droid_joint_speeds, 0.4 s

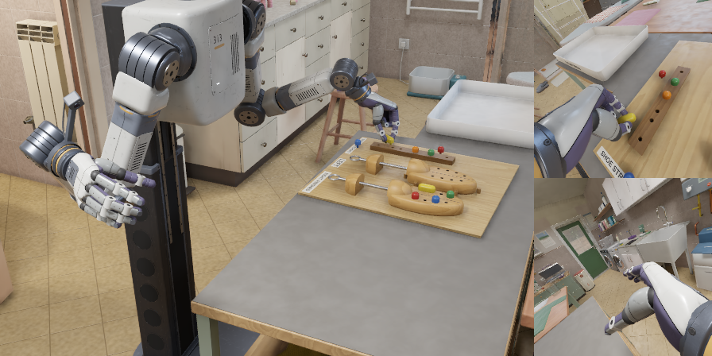R joints -20 4 96 137 86 -77 34, 224 -513 253, 87 31 -38, 40 -90 18, 96, tips 15 -12 123, 21 106 124, 4 106 125, -13 107 122, -28 104 102. L joints -14 25 16 129 12 -81 58, 435 391 35, 26 -22 -94, -64 -77 0, 4, tips 15 -32 124, 16 -59 125, 6 -44 69, -10 -40 61, -21 -40 55. Torso joints 743. Base. Camera 788 -1280 725, -36 82 -44, 92 39 -3

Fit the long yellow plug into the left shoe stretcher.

[0.00, 0.00, 0.00, 0.00, 0.00, 0.00, 0.00, 0.00, 0.000, 0.000, 0.000, 0.000, 0.000, 0.000, 0.000, 0.000, 0.000, 0.000, 0.000, 0.000, 0.000, 0.000, 0.000, 0.09, 0.04, 0.01, 0.08, 0.04, -0.17, 0.01, 1.00, 0.000, 0.000, 0.000, 0.000, 0.000, 0.000, 0.000, 0.000, -0.007, 0.000, -0.002, -0.007, -0.002, -0.002, -0.007, 0.000, 0.000, 0.000, 0.000]
